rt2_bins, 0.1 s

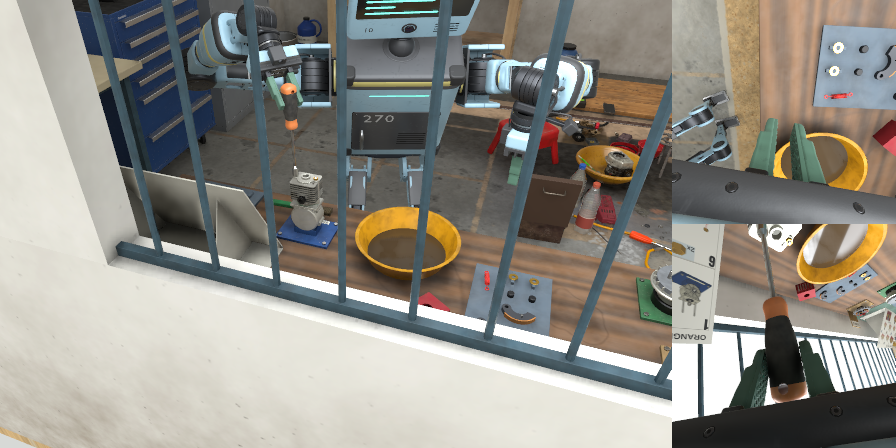R 509 -277 354, 68 37 -63, -48 88 0, 33. L 596 220 213, 1 0 -100, 87 -50 1, 16. Base. Camera 1619 -160 846, -80 -1 -60, -1 100 -1

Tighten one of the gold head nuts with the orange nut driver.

0 127 128 128 128 128 112 254 128 128 128 128 128 128 219 128 128 128
